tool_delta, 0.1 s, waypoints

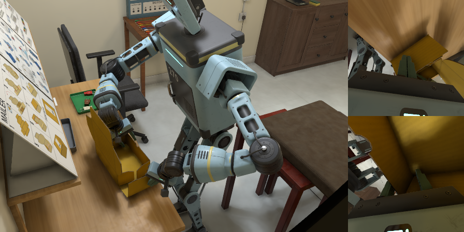R -166 1033 1146, 34 91 25, -84 41 -34, 51. L -43 999 868, -42 85 31, -88 -47 10, 0. Base. Camera 1883, 3 61 80, 100 -5 0

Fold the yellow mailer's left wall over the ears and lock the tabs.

R500501515510500497500 L491511497499503528504 B501500500
